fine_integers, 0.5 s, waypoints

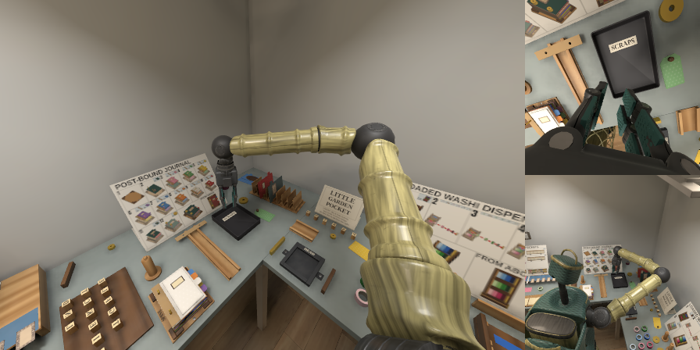R 705 -204 176, -6 4 -100, -26 -97 -2, 29. Base. Head -29 30. Camera 130 -45 635, 76 -42 -50, -49 -87 0
70486,-20356,17565,-30820,4073,1014,2856,0,0,0,-5067,5219

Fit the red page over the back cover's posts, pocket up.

81804,-35105,19690,-30262,9836,1355,2856,3,0,3,-5061,5219
